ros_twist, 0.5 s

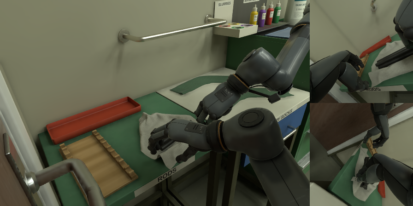R 423 6 44, 43 -8 -90, 18 98 -1, 0, tips 15 42 124, 24 51 125, 6 53 126, -13 48 121. L 415 184 61, 45 16 -88, -84 -28 -47, 44, tips 17 -16 124, 26 -77 124, 6 -77 124, -15 -77 121. Camera 125 480 425, 66 -58 -48, -69 -72 -7

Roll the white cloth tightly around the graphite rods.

right_twist: {linear: {x: -0.002, y: 0.001, z: 0.001}, angular: {x: 0.02, y: 0.03, z: 0.00}}
right_gripper: {position: 0.000}
right_thumb: {thumb_x: 0.000, thumb_y: 0.000, thumb_z: 0.000}
right_index: {index_x: 0.000, index_y: 0.000, index_z: 0.000}
right_middle: {middle_x: 0.000, middle_y: 0.000, middle_z: 0.000}
right_ring: {ring_x: 0.000, ring_y: 0.000, ring_z: 0.000}
left_twist: {linear: {x: -0.008, y: -0.002, z: -0.002}, angular: {x: 0.01, y: -0.04, z: -0.01}}
left_gripper: {position: 0.046}
left_thumb: {thumb_x: 0.000, thumb_y: 0.002, thumb_z: 0.000}
left_index: {index_x: 0.000, index_y: -0.003, index_z: 0.000}
left_middle: {middle_x: 0.000, middle_y: -0.003, middle_z: 0.000}
left_ring: {ring_x: 0.000, ring_y: -0.005, ring_z: 0.000}
